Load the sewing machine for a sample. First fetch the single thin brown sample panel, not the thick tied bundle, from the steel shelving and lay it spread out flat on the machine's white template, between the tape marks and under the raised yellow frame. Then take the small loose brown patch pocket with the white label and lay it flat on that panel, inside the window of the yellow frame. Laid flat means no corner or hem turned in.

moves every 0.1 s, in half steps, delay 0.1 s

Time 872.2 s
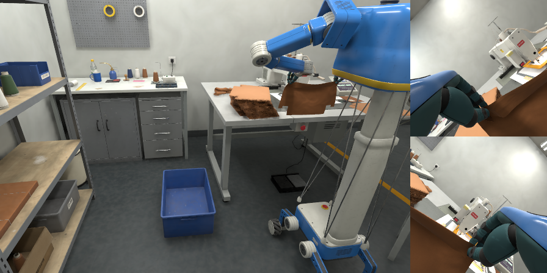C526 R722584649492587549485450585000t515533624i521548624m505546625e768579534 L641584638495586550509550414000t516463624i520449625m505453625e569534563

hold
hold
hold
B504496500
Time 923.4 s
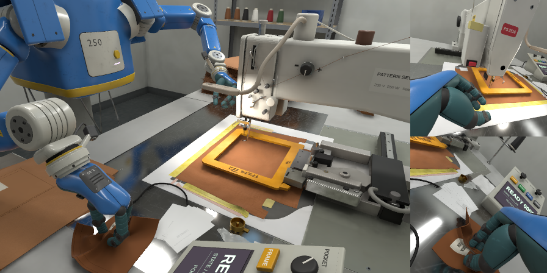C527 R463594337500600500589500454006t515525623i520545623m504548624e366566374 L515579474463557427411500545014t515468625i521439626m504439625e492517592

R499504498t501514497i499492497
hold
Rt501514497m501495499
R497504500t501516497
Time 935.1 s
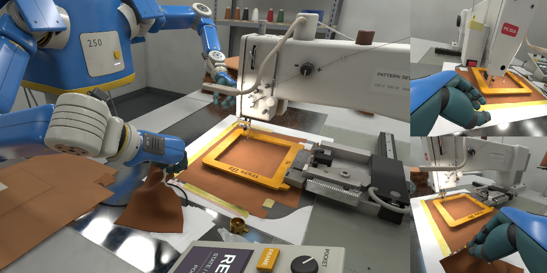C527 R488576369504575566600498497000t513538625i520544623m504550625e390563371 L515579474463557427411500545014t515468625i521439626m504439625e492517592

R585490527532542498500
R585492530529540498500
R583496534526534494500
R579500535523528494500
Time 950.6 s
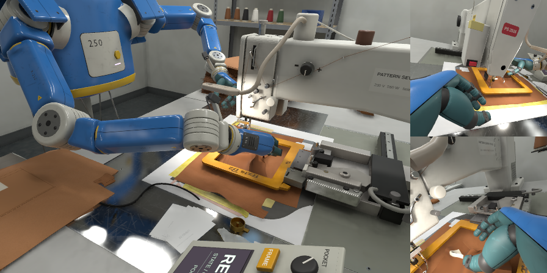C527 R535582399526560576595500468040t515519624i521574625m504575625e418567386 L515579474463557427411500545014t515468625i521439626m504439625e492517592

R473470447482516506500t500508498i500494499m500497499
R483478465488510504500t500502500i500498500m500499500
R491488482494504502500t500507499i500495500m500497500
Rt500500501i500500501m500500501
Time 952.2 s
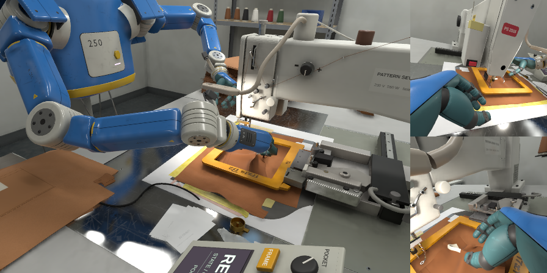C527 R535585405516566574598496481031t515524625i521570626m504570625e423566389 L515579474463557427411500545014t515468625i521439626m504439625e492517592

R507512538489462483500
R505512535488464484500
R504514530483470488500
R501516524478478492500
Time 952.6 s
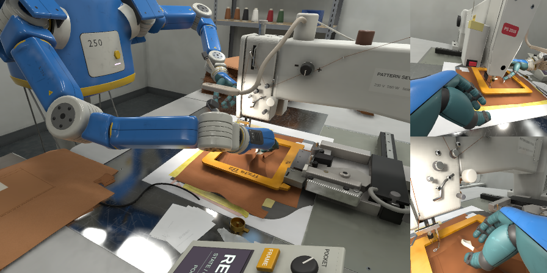C527 R536588412505570571599486507032t515523625i521571625m504570625e431563393 L515579474463557427411500545014t515468625i521439626m504439625e492517592

R500518516476490496500
R498518507474496500500
R497514502479500499500
R497508500484500500500
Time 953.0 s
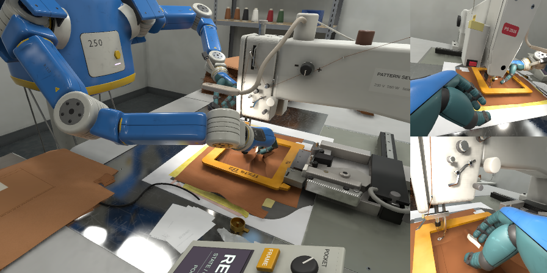C527 R537593415502581559598486517032t516523625i521571625m504570625e431562393 L515579474463557427411500545014t515468625i521439626m504439625e492517592

hold
Rt498500500
Rt497499500
hold
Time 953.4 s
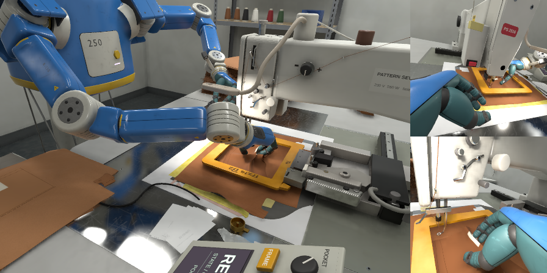C527 R537593414502583555598486517032t517524625i521571625m504570625e431562393 L515579474463557427411500545014t515468625i521439626m504439625e492517592

hold
R497504500501500504500t496499499m499501500
R500506500500502510500t496497499i500502500m499503500
R502506499500504510500t496496500
R503506498499508506500t497494500i500503500m499505501
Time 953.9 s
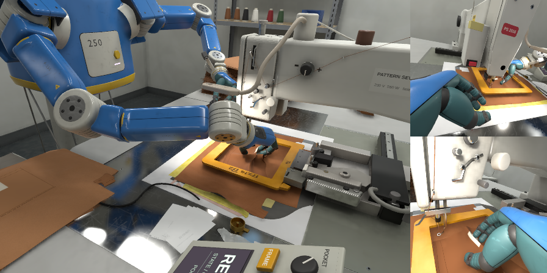C527 R537593415499583555598490517034t515522624i521572625m504570624e433561393 L515579474463557427411500545014t515468625i521439626m504439625e492517592

R505506496500510503500t497495500m499506502
R506506495501512502500t497493500i500503500m499509502
R506506495501510502500m499509502
R506506495500510503500t498494500i500503500m500511502
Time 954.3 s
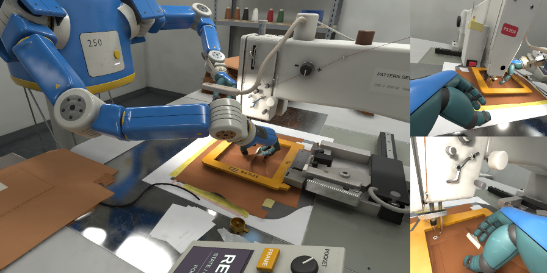C527 R538593414502583555599491510043t514517624i521575626m504574625e432561393 L515579474463557427411500545014t515468625i521439626m504439625e492517592

R506506495500508503500t498495500m500510501
R505506496500508503500t499494500i500503500m500510501
R506506498501508502500m499509501
R506506498501508502500t499495500i500504500m499508501
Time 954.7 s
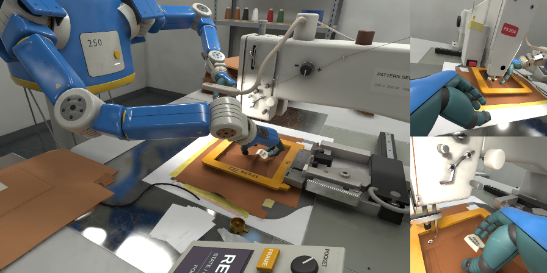C527 R540593414504584555600492505053t514512624i521578626m504582625e433561393 L515579474463557427411500545014t515468625i521439626m504439625e492517592

R506506498501508502500
R506506498500506503500t499497500i500504500m499507500
R508506497500506503500m499506500
R508506497500506503500t499499500m499505500
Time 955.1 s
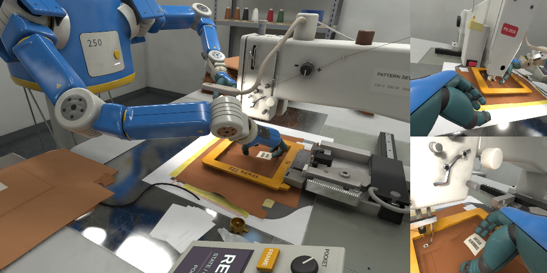C527 R542593414505584555600493501061t515508624i521582626m504585625e433561394 L515579474463557427411500545014t515468625i521439626m504439625e492517592

Rt500501500i500499500
Rt501508500i500495499m500499500
Rt501514499i500492499m500496500
Rt501518499i500490499m500495500
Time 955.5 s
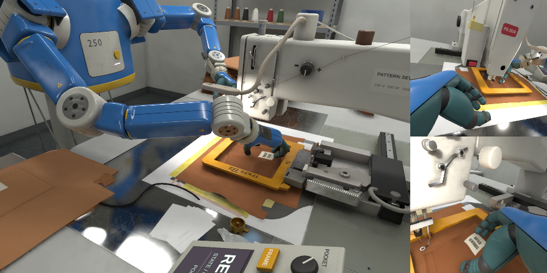C527 R542593413506584554600493499053t516513624i521578625m505585625e434560394 L515579474463557427411500545014t515468625i521439626m504439625e492517592

Rt500512499m499494500
Rt500505500m499494500
Rt500499500m499494500
Rt499487501i500511501m499500501
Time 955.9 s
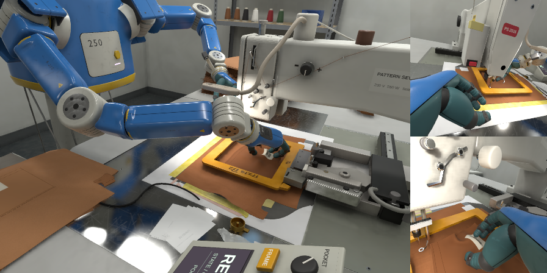C527 R543593413506584554600493499037t516524624i521571624m505581625e434560394 L515579474463557427411500545014t515468625i521439626m504439625e492517592

hold
Rm499502501
Rt500494500
Rt500496500m498502501
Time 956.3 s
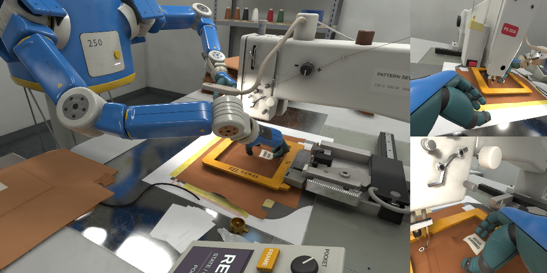C527 R543593413506584554600493499054t515513624i521582625m505582625e433560394 L515579474463557427411500545014t515468625i521439626m504439625e492517592

Rt500496500
hold
hold
hold
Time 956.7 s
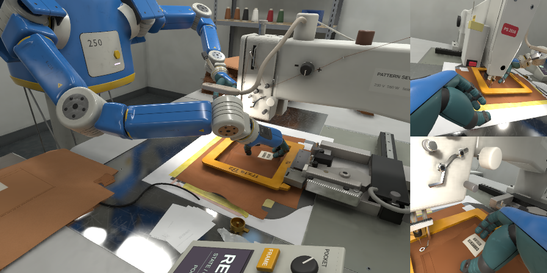C527 R543593414506584554600493499057t515510624i521582625m504582625e433560394 L515579474463557427411500545014t515468625i521439626m504439625e492517592

R496502498507500499500t500501500i500499500m499501500
R493498495513500497500
R491488492524500491500t500507500i500496500m500498500
R488480489530500489500t500513499i500492499m500495499
R482476474535508495500t501517498i500490499m501493499
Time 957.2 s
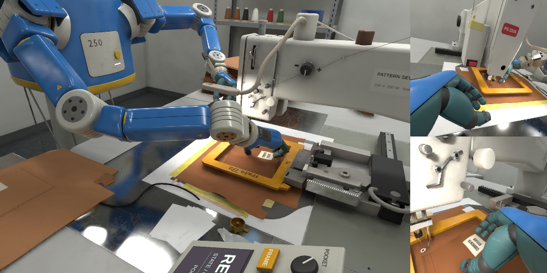C527 R542592413509577563599489499053t515513624i521580625m504582625e431563394 L515579474463557427411500545014t515468625i521439626m504439625e492517592

R475474456535516505500t501512498i500492499m500494499
R470478442534522514500t500495501i500502501m500499501
R468476441530524515500t499492501i500503501m500500501
R466468438511528514500m500500501
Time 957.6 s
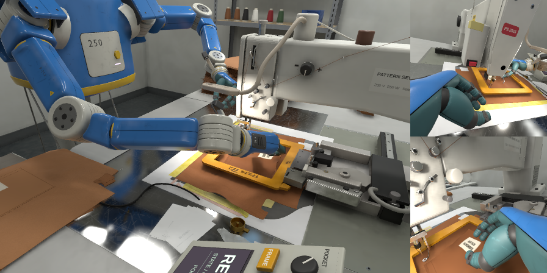C527 R538587405514562577599494486037t516523624i521574625m504576625e426565391 L515579474463557427411500545014t515468625i521439626m504439625e492517592

R465454436492530512500t500499500m500498500e446492448
R464448439477530510500
R467452445475526507500i500499500m501500500
R474462457479520506500t500504500i500496500m500499500
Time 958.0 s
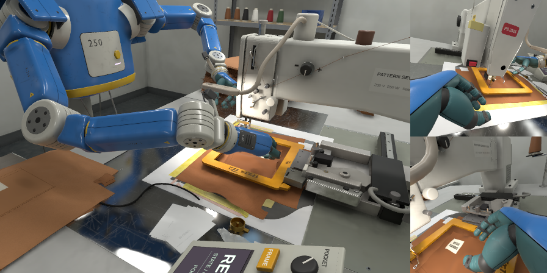C527 R532579393524567570594500467041t515519624i521575625m504575625e416563381 L515579474463557427411500545014t515468625i521439626m504439625e492517592

R484472470485514504500t500500501i500499500
R490484485492508503500
hold
R497496500
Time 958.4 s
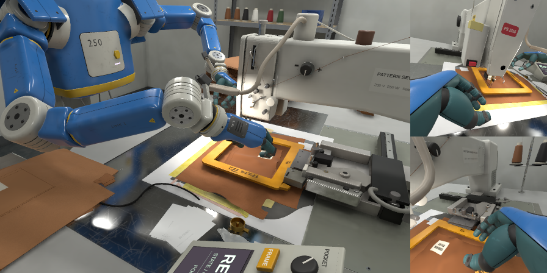C527 R529575387528574561591500458040t515519625i521574625m504574625e413561378 L515579474463557427411500545014t515468625i521439626m504439625e492517592

hold
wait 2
Rt500500499 L508504491
L519510479
L539522462
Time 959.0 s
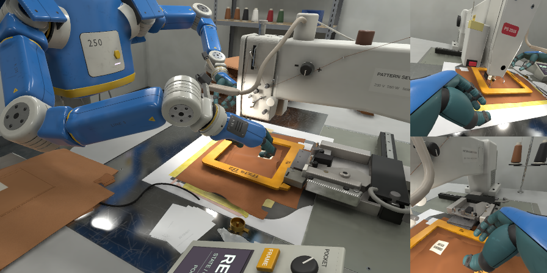C527 R529575388528574561591500458040t515519625i521574625m504574625e413561378 L516580473463557427411500545014t515468625i521439626m504439625e494518590

L553530451
L559536443
L556538445
L539536462
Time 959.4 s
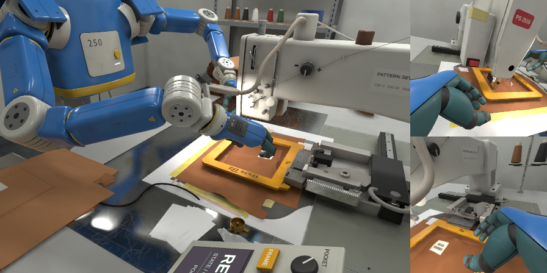C527 R529575388528574561591500458040t515519624i521574625m504574625e413561378 L527586463463557427411500545014t515468625i521439626m504439625e502525579

L519530482
L505522496
L501514502
hold
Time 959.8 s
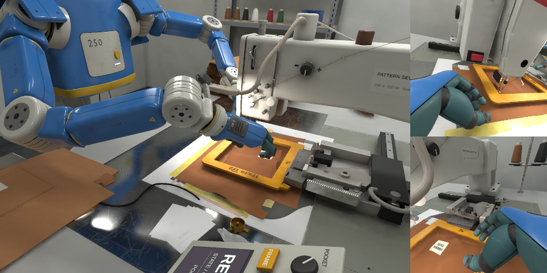C527 R529575388528574561591500459040t515519624i521574625m504574625e413561378 L531592460463557427411500545014t515468625i521439626m504439625e503530576

L500502500
hold
hold
hold
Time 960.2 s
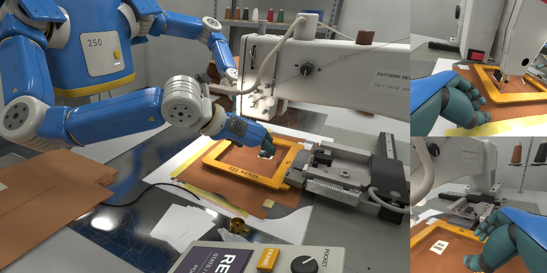C527 R529575387528574561591500458040t515519624i521574625m504574625e413561378 L531593459463557427411500545014t515468625i521439626m504440624e503530576

L497502505m499498502
L497502510
L497502512
L498502514
Lm499499500
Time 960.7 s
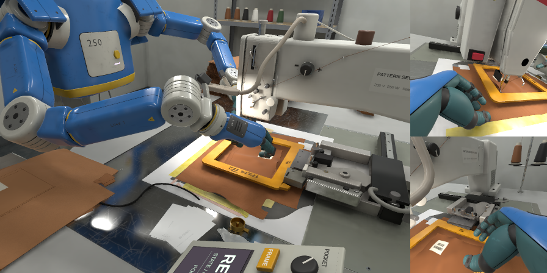C527 R529575387528574561591500459040t515519624i521574625m504574625e413561378 L531592460464557426411501545014t515468625i521439626m504438626e502530577

hold
hold
L499504508
L499502511
L498502514
